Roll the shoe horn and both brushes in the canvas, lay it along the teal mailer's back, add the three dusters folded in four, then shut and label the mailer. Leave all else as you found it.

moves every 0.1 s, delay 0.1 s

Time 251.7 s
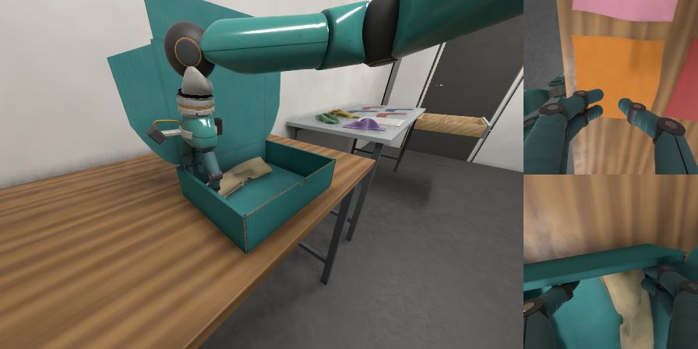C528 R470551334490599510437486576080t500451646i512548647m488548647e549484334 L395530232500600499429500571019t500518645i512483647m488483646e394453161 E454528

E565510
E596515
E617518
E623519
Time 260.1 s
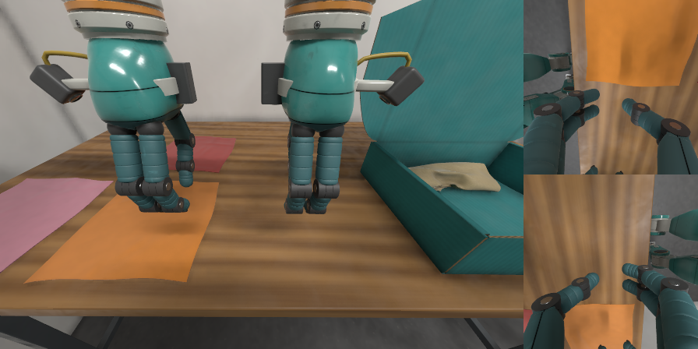C535 R509534292500600500499500400029t500476646i512522647m488522647e581472285 L471532294500600500501500600028t500523645i512478647m488478646e400453282 E500535

B510536500
B510536500
B510536500
B510536499
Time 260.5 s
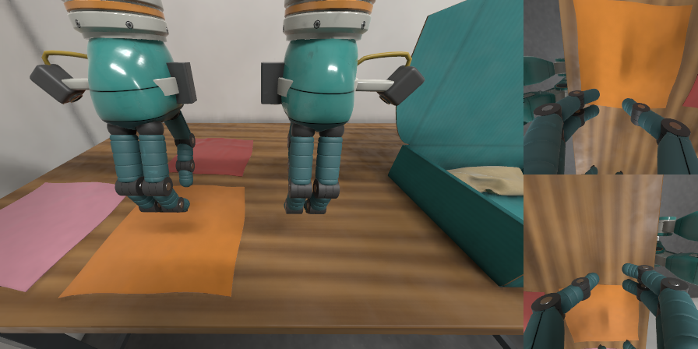C535 R508535293500600500499500400029t500476646i512522647m488522647e580473286 L470533294500600500500500600028t500523645i512478647m488478646e398454282 E500535

B510534499
B509532500
B508530500
B507526500
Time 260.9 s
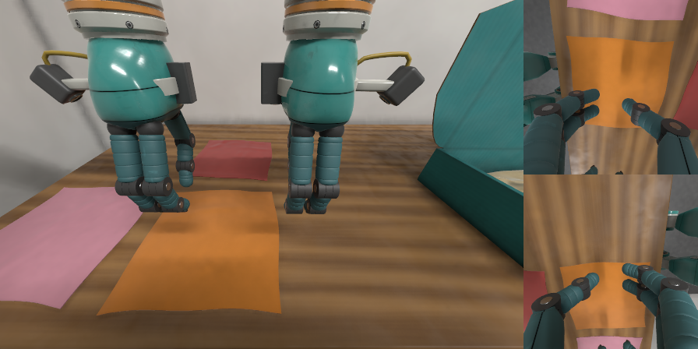C535 R508538294500600500499500400029t500476646i512522647m488522647e582476287 L470536295500600500500500600028t500523645i512478647m488478646e400457282 E500535

B506523500
B505519500
B504515500
B503510500
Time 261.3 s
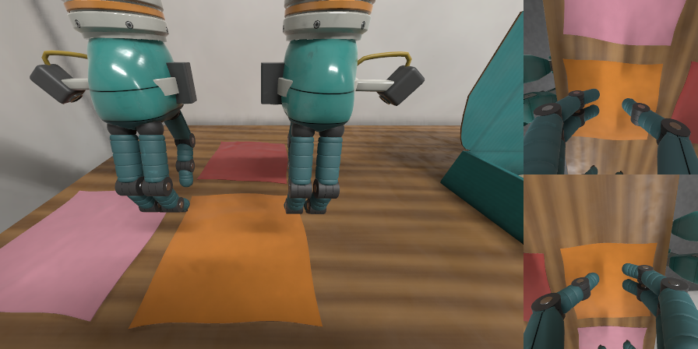C534 R510536292500600500501500400029t500476646i512522647m488522647e584474286 L472535294500600500499500600028t500523645i512478647m488478646e402455280 E500535

B502505500
hold
hold
hold
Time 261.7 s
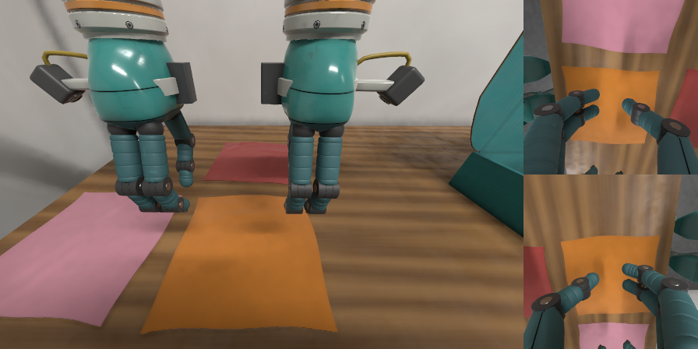C535 R511537291500600500499500400029t500476646i512522647m488522647e585475283 L473535292500600500500500600028t500523645i512478647m488478646e403456279 E500535

hold
hold
R500503500 L501503500
R501506500 L501506500
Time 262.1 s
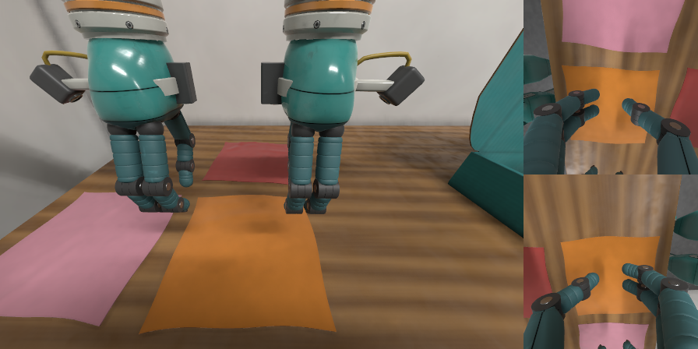C535 R511535288500600500501500400029t500476646i512522647m488522647e585473282 L473534290500600500499500600028t500523645i512478647m488478646e403454276 E500535

R500509500 L502509500
R500511501 L502512500
R500515501 L502515501
R501517501 L503516501
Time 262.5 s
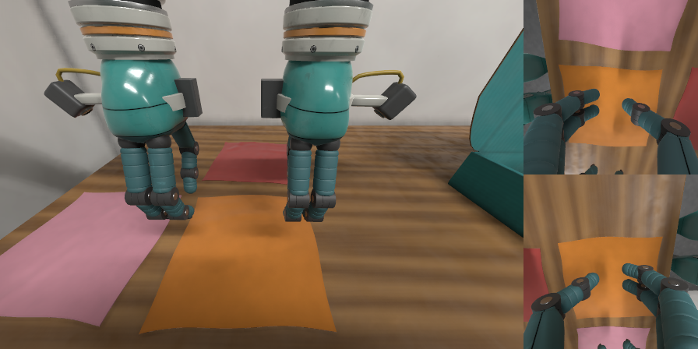C535 R511540288500600500501500400029t500476646i512522647m488522647e584476282 L473538290499600500499500600028t500523645i512478647m488478646e404458277 E500535

R501517501 L503517500
R500517501 L502518500
R500517500 L501517500
R500517500 L501517500
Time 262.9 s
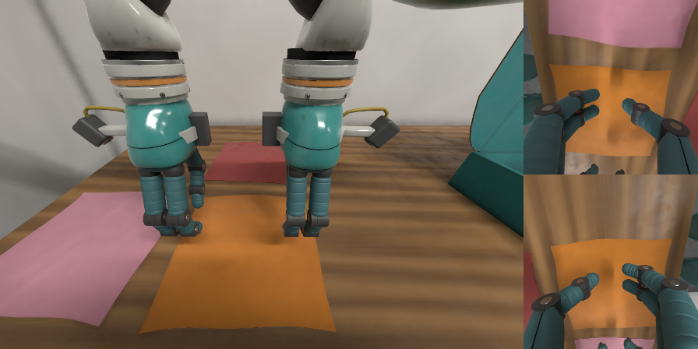C535 R511547289500600499501499400029t500476646i512522647m488522647e584481281 L474546290499600500499500600028t500523645i512478647m488478646e406463278 E500535

R500517500 L501517500
R500517500 L501517501
R500516500 L500516500
R500513501 L500513500501500499500
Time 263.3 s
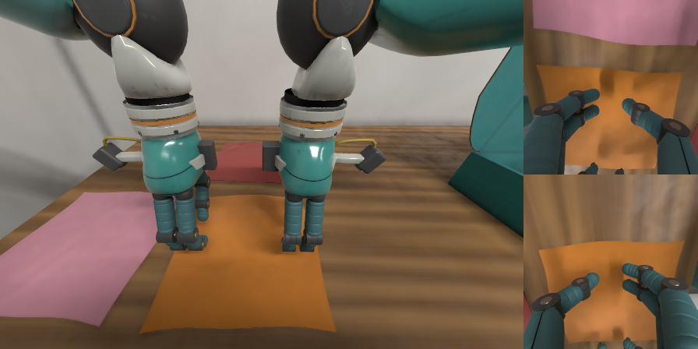C535 R511555289500600499501499400029t500476646i512522647m488522647e584485280 L475554290499600499499501600028t500523645i512478647m488478646e407468278 E500535

R500510500 L500510500
R500507500 L500507500500500500500
R500504500
hold
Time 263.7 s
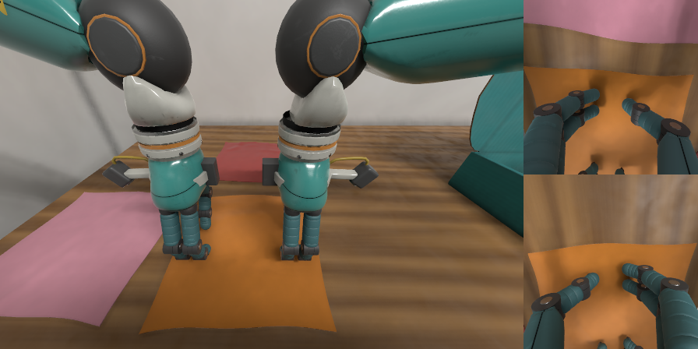C535 R511559289500600500501500400029t500476646i512522647m488522647e583487280 L475557290500600500499500600028t500523645i512478647m488478646e408470278 E500535

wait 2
L500501500
R500501500
R500502500 L500502500
hold
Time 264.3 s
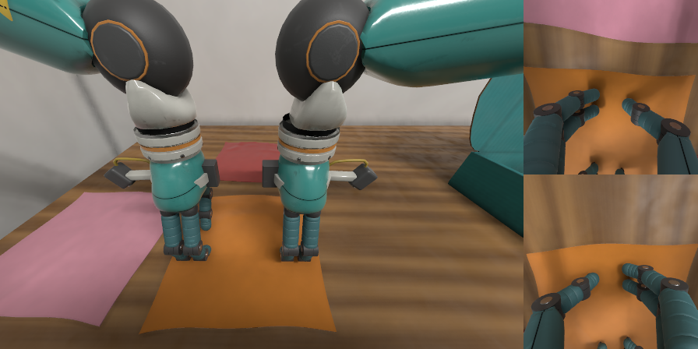C535 R511559289500600500501500400029t500476646i512522647m488522647e583487280 L475558290500600500499500600028t500523645i512478647m488478646e408470278 E500535

R500501500 L500502500
R500502500
L500502499
R500502500
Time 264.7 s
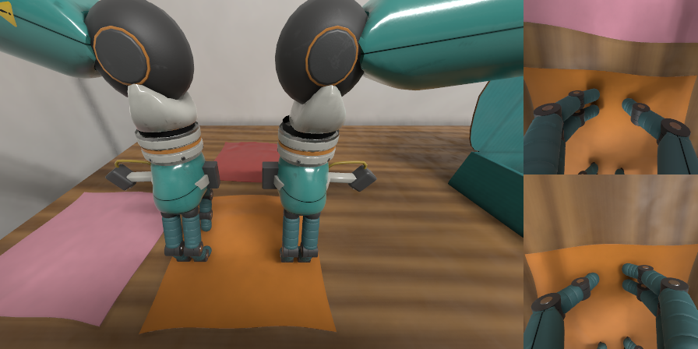C535 R511560289500600500501500400029t500476646i512522647m488522647e583487280 L475558290500600500499500600028t500523645i512478647m488478646e408470278 E500535

hold
Li500499500
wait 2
Rt500505500i500495500m500495500 Lt500496500i500504500m500504500
hold
R500501500t500505500 Lt500496500i500504500
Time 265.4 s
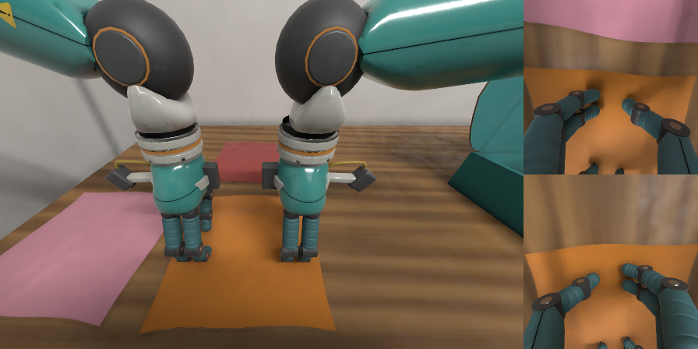C535 R512562292500600500500500400026t500478646i512521646m488521647e585489282 L476560294500600500500500600026t500522645i512479646m488479646e409472282 E500535

Rt500505500i500495500m500495500 Lt500496500i500504500m500504500
Rt500505500i500495500m500495500 Lt500496500i500504500m500504500
Rt500505500m500495500 Lt500496500i500504500m500504500
Rt500505500i500495500m500495500 L500501500t500496500i500504500m500504500
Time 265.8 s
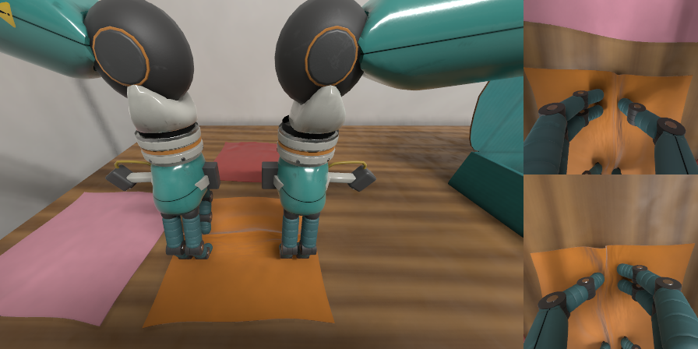C535 R511560289500600500501500400013t500485646i512515646m488515647e583487280 L475558290500600500499500600016t500517645i512484646m488484646e408470278 E500535

Rt500505500i500495500m500495500 Lt500496500i500504500m500504500
Rt500505500m500495500 Lt500496500i500504500m500504500
Rt500505500i500495500m500495500 Lt500496500i500504500m500504500
Rt500505500i500495500m500495500 Lt500496500i500504500m500504500
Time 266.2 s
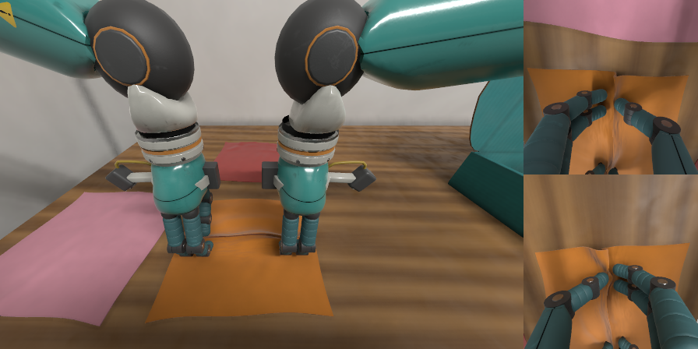C535 R511560289500600500501500400003t500490646i512510646m488510647e583487280 L475558290500600500499500600007t500512645i512488646m488488646e408470278 E500535

Rt500505500i500495500m500495500 Li500504500m500504500
Rt500505500i500495500m500495500 Lt500496500i500504500m500504500
Rt500506500i500495500m500494500 Li500505500m500504500
Rt500501499i500494499m500493499 L499502500t500496500i500505500m500504500
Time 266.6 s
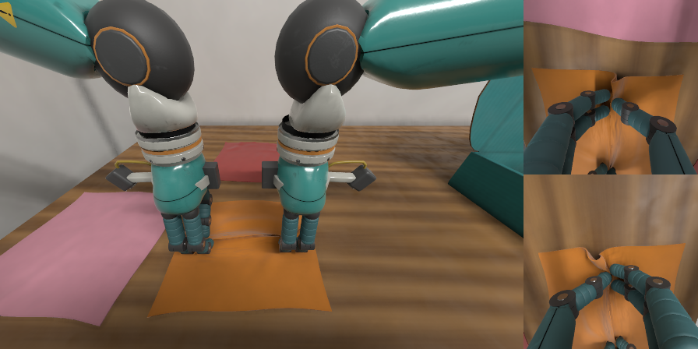C535 R512561292500600500500500400000t500493647i512507648m488507648e585489282 L477560294500600500500500600000t500509645i512492647m488492647e409472282 E500535

Rt500507497i500495498m500494498 Lt500496500i500505500m500505500
Rt500517492i500487494m500487494 Lt500495500i500505500m500505500
Rt500526486i500482490m500481490 L499502500t500500499i500506500m500506500
R501501500t500528484i500479489m500479488 L499502500t500498499i500502499m500502499
L499502500t500488495i500509496m500509496
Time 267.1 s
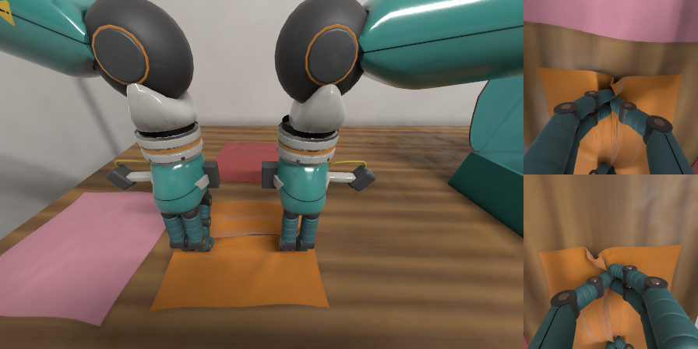C535 R512561292500600500500500400000t500494646i512505647m488505647e585489282 L477560293500600500500500600000t500509646i512496648m488495648e409472282 E500535

Rt500526484 L499501501t500479490i500515492m500515492
Lt500474485i500519489m500519489
R501502501
Lt500479487
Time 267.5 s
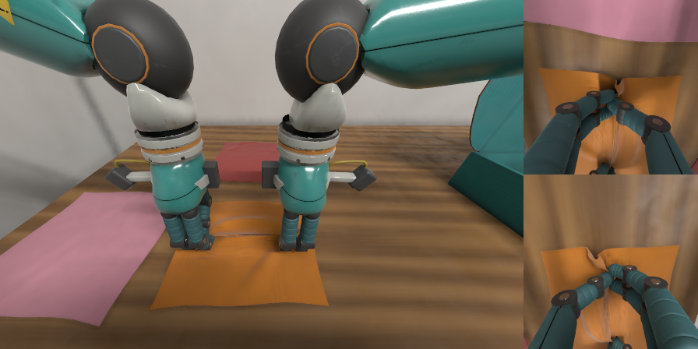C535 R511559289500600500501500400000t500494646i512505647m488505647e583487280 L475558290500600500499500600000t500503644i512498647m488498646e407470278 E500535

R501501500 Lm500517491
hold
R501502500
hold
hold
Rm500480489
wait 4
R501501500
hold
hold
R501499500 L499499500
R500496500 L499496500
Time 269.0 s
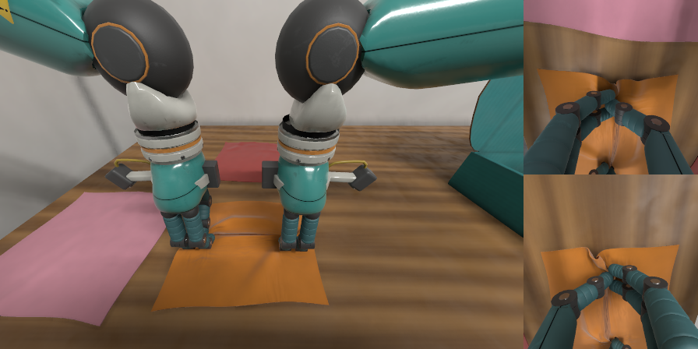C535 R511559289500600500501500400000t500494646i512505647m488505647e583487280 L475558290500600500499500600000t500501643i512497647m488499645e407470278 E500535

R500493501 L500493500
R500490500t500517489i500488493 L500490500t500483490
R499488500 L500489500
R499489500 L501489500
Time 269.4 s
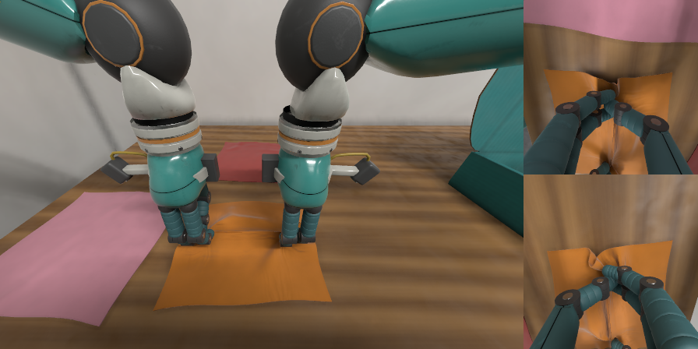C535 R511556289500600500501500400000t500502642i512498644m488504647e584485280 L475554290500600500499500600000t500498642i512502644m488500645e407468278 E500535

R499491500 L501491500i500513493
R499494500 L501494500
R500497500
Lt500499500i500500499m500502499
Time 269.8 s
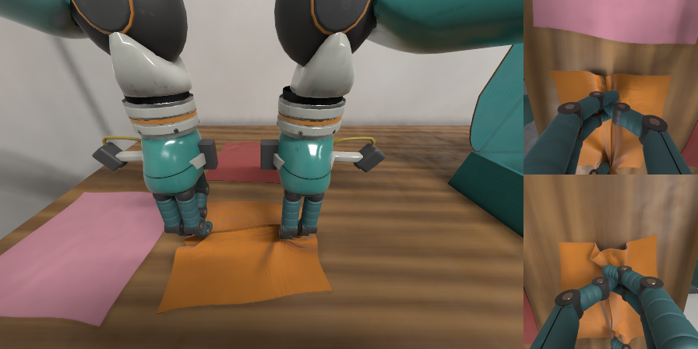C535 R511552289500600500501500400000t500502642i512498644m488504647e584483281 L475551290500600500499500600000t500498642i512502644m488500645e407466278 E500535

L500500500
Lt500500501i500499500m500501499
Lt500501500i500499500m500501499
Lt500504501i500498501m500499500
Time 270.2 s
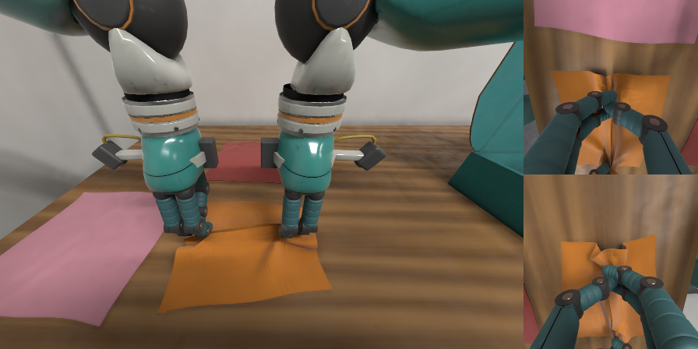C535 R511552289500600500501500400000t500502642i512498644m488504647e584483281 L475551290500600500499500600000t500499643i512499645m488498646e407466278 E500535

Lt500507502i500496502m500498501
Lt500506502i500497501
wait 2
Lt500505501
Li500496501
hold
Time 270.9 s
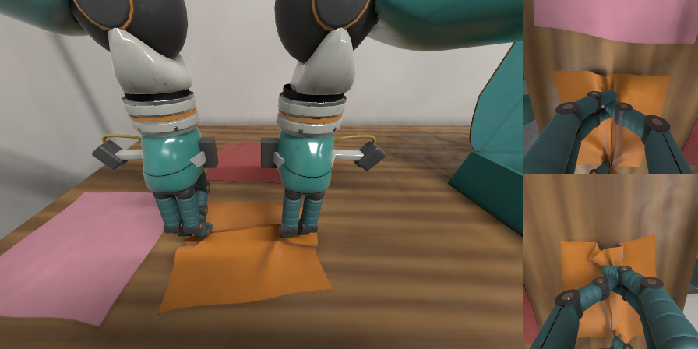C535 R511552289500600500501500400000t500502642i512498644m488504647e584483281 L475551290500600500499500600000t500501641i512499645m488498646e407466278 E500535

Lt500507502i500494502m500496501
L500501500t500516503i500485503m500487502
L501502501t500525503i500481502m500479502
L501503501t500528503i500476503m500475502
L501504501i500481501
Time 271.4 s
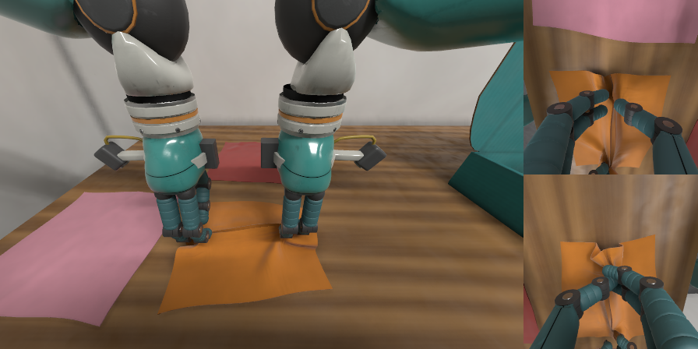C535 R511552289500600500501500400000t500502642i512498644m488504647e584483281 L476551290500600500499500600015t500518644i512486647m488485647e407466278 E500535

L501505500t500508500i500488500
L500505500m500497499
L500505500t500499501i500499499m500500499
L500505500
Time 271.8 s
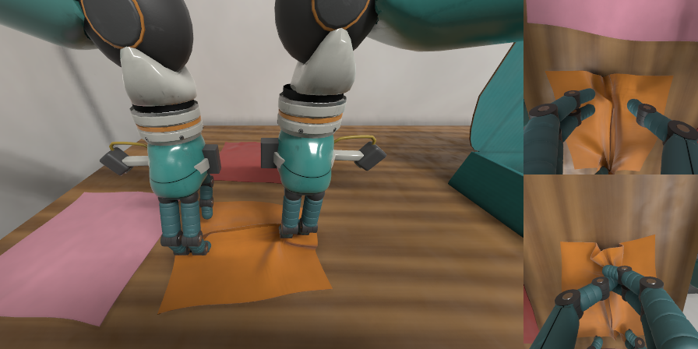C535 R511552289500600500501500400000t500502642i512498644m488504647e584483281 L476554290500600500499500600040t500530644i512472647m488472647e408468278 E500535

L500505500i500501500m500501500
L500505500t500499500i500501500
L500505500t500499500m500501500
L500504500
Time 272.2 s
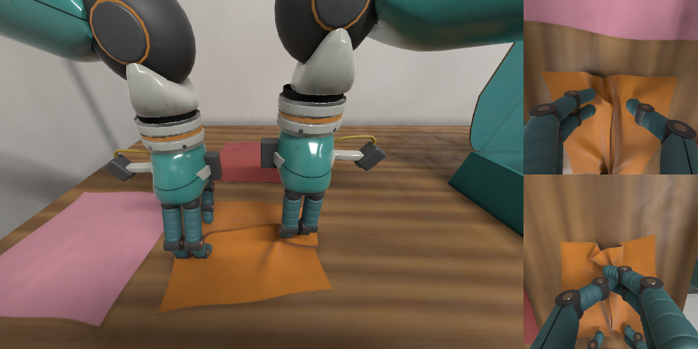C535 R511552289500600500501500400000t500502642i512498644m488504647e584483281 L476556290500600500499500600038t500528645i512473647m488473647e408469278 E500535

L500504500t500499500i500501499
L500504500
Li500501500
L500501499
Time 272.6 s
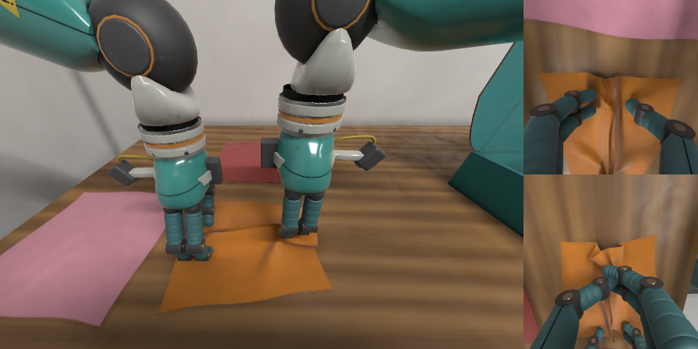C535 R511552289500600500501500400000t500502642i512498644m488504647e584483281 L476557290500600500499500600037t500528645i512474646m488473647e408470278 E500535

L500501499
hold
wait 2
L500501500
hold
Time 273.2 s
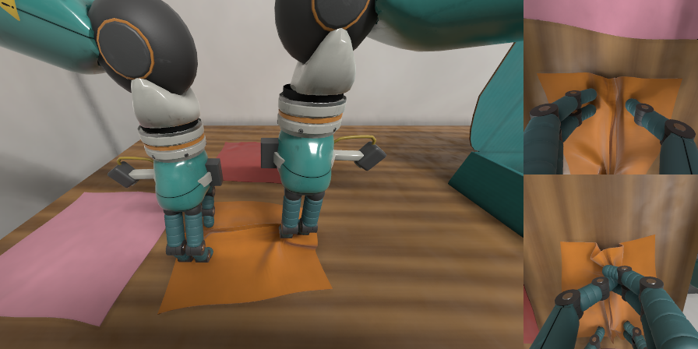C535 R511552289500600500501500400000t500502642i512498644m488504647e584483281 L476557290500600500499500600037t500528645i512474647m488473647e408471278 E500535

L500502500
hold
L500502500
hold
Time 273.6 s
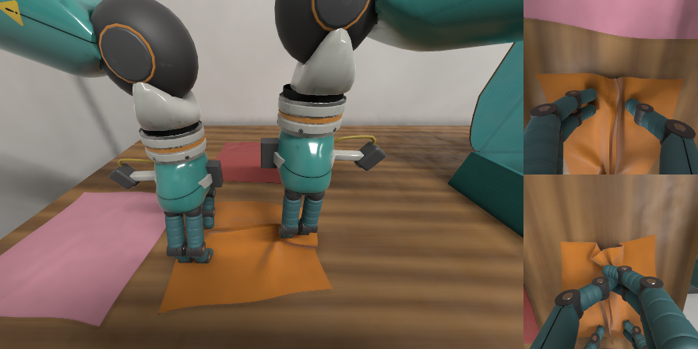C535 R511552289500600500501500400000t500502642i512498644m488504647e584483281 L476558290500600500499500600037t500528645i512474647m488473647e408471278 E500535

hold
Lt500498501i500504500m500504500
Lt500496501i500506500m500506500
L500501501
Lt500495500i500506500m500506500
L500502500t500494500i500506500m500506500
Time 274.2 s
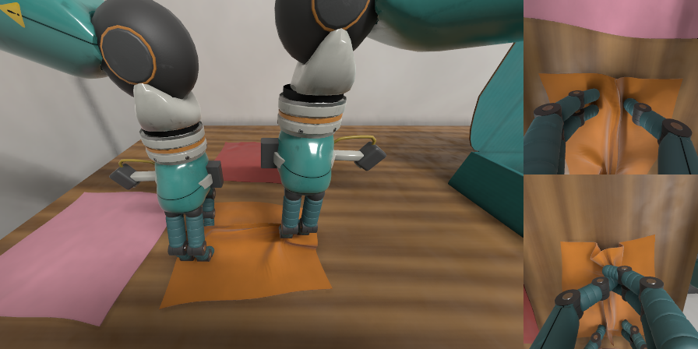C535 R511552289500600500501500400000t500502642i512498644m488504647e584483281 L476558291500600500499500600028t500525646i512479647m488478647e408471278 E500535

Lt500494500i500506500m500506500
L499501499t500494500i500506500m500506500
Lt500494500i500506500m500506500
Lt500494500i500506500m500506500
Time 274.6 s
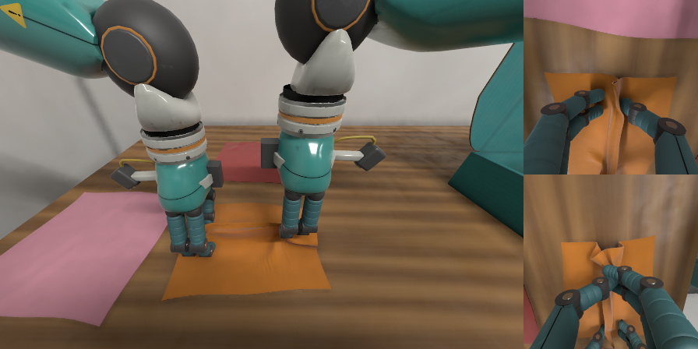C535 R512554292500600500500500400000t500502642i512498644m488504647e585485283 L477560294500600500500500600016t500518646i512486647m488485647e409473283 E500535

L500502500t500494500i500506500m500506500
Lt500494500i500506500m500506500
L500501499t500495500i500506500m500506500
Lt500495500i500506500m500506500
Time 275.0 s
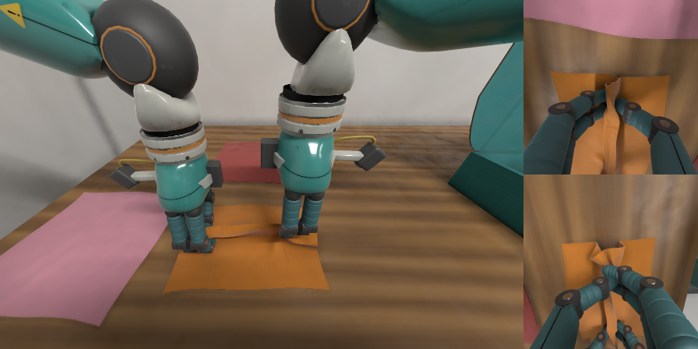C535 R511552289500600500501500400000t500502642i512498644m488504647e584483281 L476558291500600500499500600002t500511646i512492647m488491647e408471278 E500535

Lt500495500i500506500m500506500
Lt500494499i500506499m500506499
Lt500495498i500505498m500505498
Lt500485493i500512494m500513494
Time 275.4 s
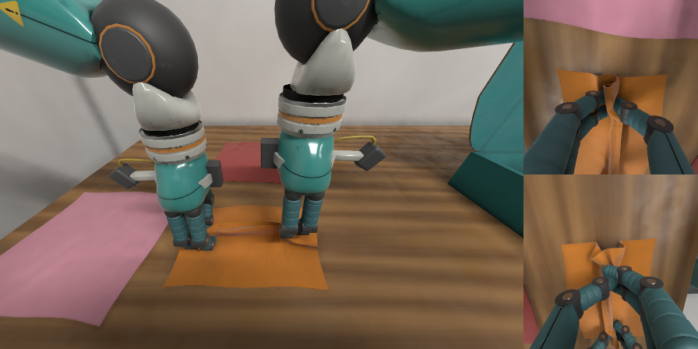C535 R511552289500600500501500400000t500502642i512498644m488504647e584483281 L476558290500600500499500600000t500509646i512496648m488495648e408471278 E500535

Lt500477487i500519490m500519490
Lt500474484i500521488m500521488
Lt500474485m500521489
Li500520489
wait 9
L500502500
hold
hold
L500500500
R499499500 L500497500
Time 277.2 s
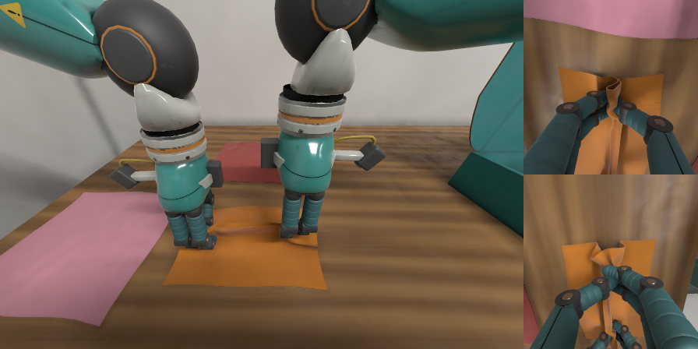C535 R511552289500600500501500400000t500502642i512498644m488504647e584483281 L476558290500600500499500600000t500508646i512497647m488496647e408471278 E500535

R499497500501499500500 L501493500
R499495500 L501489500
R500493500 L501487499
R500492500 L501485500
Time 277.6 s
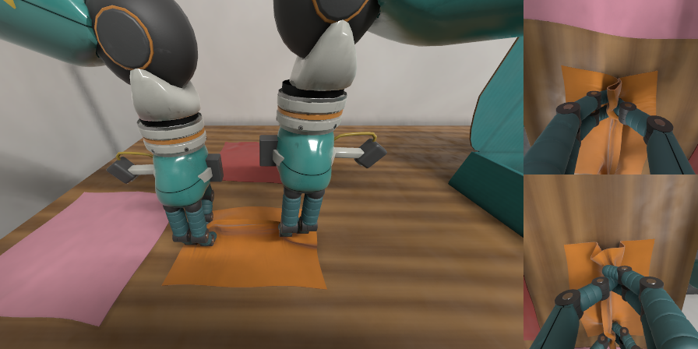C535 R510551289500600500502500400000t500502642i512498644m488504647e583482281 L476555290500600500499500600000t500508646i512498647m488496647e408469278 E500535

R500491500 L500484501
R500490500 L500485500
R500489500 L500486500
R500487500500500499500 L500485500
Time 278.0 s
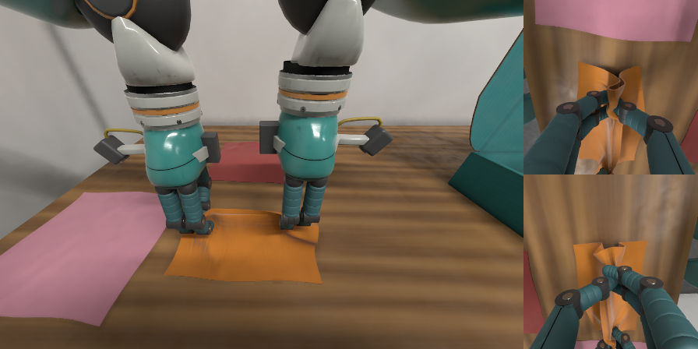C535 R510546289500600501501501400000t500502642i512498644m488504647e584479281 L476548290500600500499500600000t500508646i512498647m488496647e407465278 E500535

R500486500 L500485500
R499485500 L500485500
R499484500 L500485500
R500483499 L500485500
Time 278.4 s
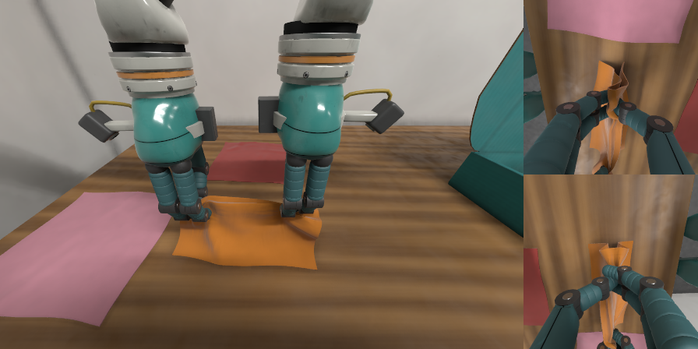C535 R510540289501600501501501400000t500502642i512498644m488504647e583476282 L476541290500600500499500600000t500508646i512498647m488496647e406461278 E500535

R500484499 L500487499
R500484500 L500488500
R500488500 L500491500
R500492500 L500494500
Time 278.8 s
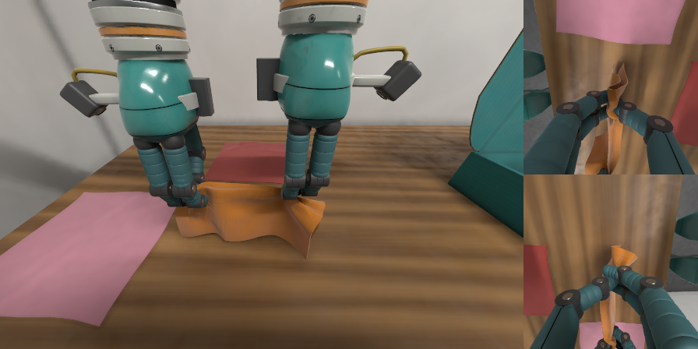C535 R510534289501600501501501400000t500502642i512498644m488504647e584473282 L476536290500600500499500600000t500508646i512498647m488496647e405458277 E500535

hold
hold
R500500500 L500500500
hold
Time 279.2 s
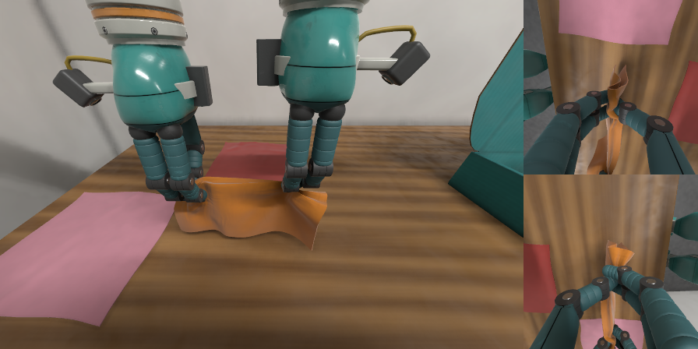C535 R510531289501600501501501400000t500502642i512498644m488504647e584471282 L476534290500600500499500600000t500508646i512498647m488496647e405457277 E500535

hold
hold
hold
hold
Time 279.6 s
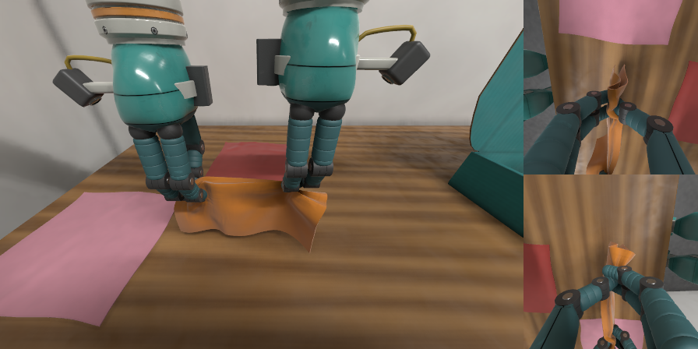C535 R510531289501600501501501400000t500502642i512498644m488504647e584471282 L476534290500600500499500600000t500508646i512498647m488496647e405457277 E500535

hold
hold
hold
R500502502 L500502502499499500500
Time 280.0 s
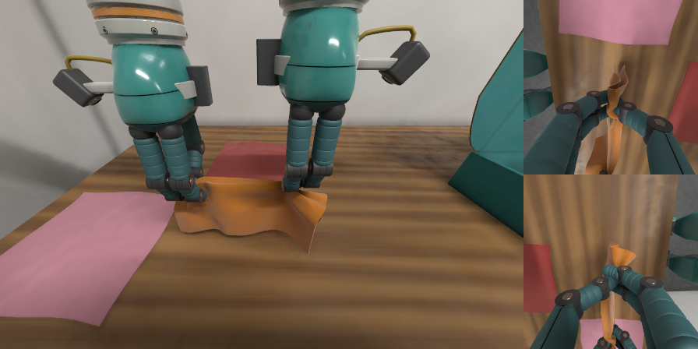C535 R510531289501600501501501400000t500502642i512498644m488504647e584471282 L476534290500600500499500600000t500508646i512498647m488496647e405457277 E500535

R500505504499500501500 L500505504
R500509506498500501500 L500508506499500500500
R501511508498501500500 L500510508498500500500
R501513510498500500500 L500511510498500500500
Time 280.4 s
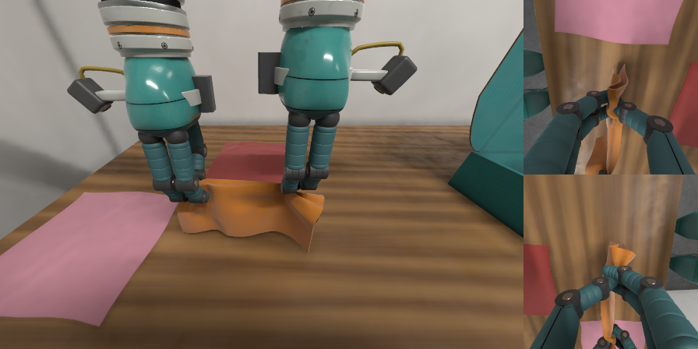C535 R510535291500600498501498400000t500502642i512498644m488504647e584474282 L476537293500600498498502600000t500508646i512498647m488496647e406460278 E500535

R500514512497500500500 L500511511497500500500
R500514513496500500500 L501511511497500500500e506505503
R500513514496500500500 L500511511497500500500
R500513514496500500500 L500510512496500500500
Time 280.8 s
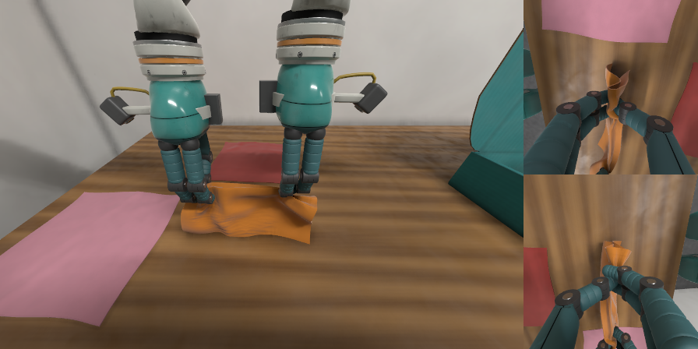C535 R510541297500600493501493400000t500502642i512498644m488504647e582477282 L476542298500600493498507600000t500508646i512498647m488496647e409463279 E500535

R500512515497500500500 L500510512496500500500
R500512515497500500500 L500510512497500499500
R500513514497500500500 L500511512497500500500
R499513514497500500500 L500511512497500500500
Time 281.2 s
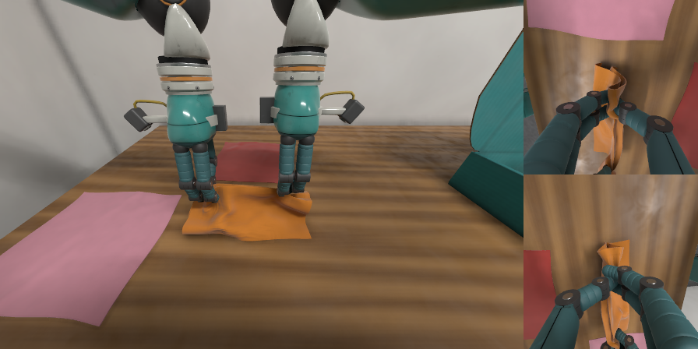C535 R510546303500599487501487401000t500502642i512498644m488504647e578480283 L476547303500599487498513599000t500508646i512498647m488496647e412467280 E500535

R500513514497500500500 L500511512497500500500
R500513514497500501500 L500511513497500500500
R500513515497500501500 L500511513496500500500
R500511515497500500500 L500510513496500500500
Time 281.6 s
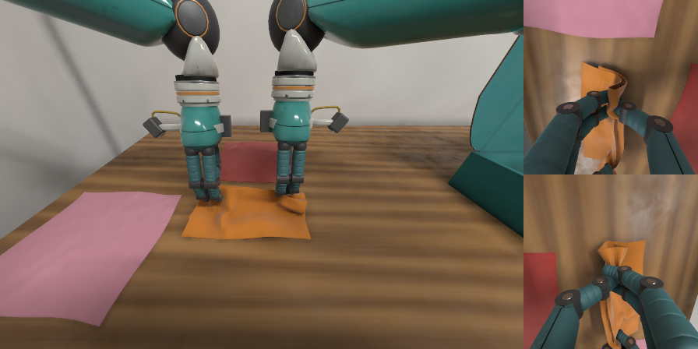C535 R510552309499598482501482402000t500502642i512498644m488504647e574483283 L476552308500598481498519598000t500508646i512498647m488496647e416471281 E500535

R500510515497500500500 L500509514497500500500
R499510514497500500500 L500508513498500500500
R500509512497500500500 L500507511498500500500
R500506509498500500500 L500505508498500500500
